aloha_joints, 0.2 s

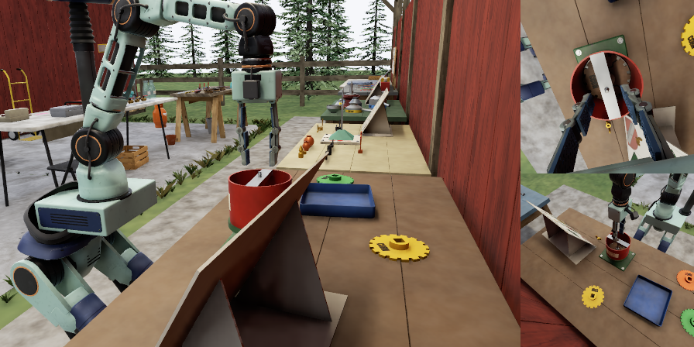R joints -9 21 -27 83 9 78 71, 520 -100 211, 1 0 -100, 100 0 1, 50. Torso joints 224. Base. Camera 762 -947 417, -26 93 -27, 96 27 -2
[-0.153, 0.358, -0.475, 1.447, 0.163, 1.368, 1.244, 0.36, 0.224, 0.000, 0.000, 0.000]

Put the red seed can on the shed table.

[-0.152, 0.359, -0.474, 1.452, 0.166, 1.362, 1.242, 0.36, 0.224, 0.000, 0.000, 0.000]
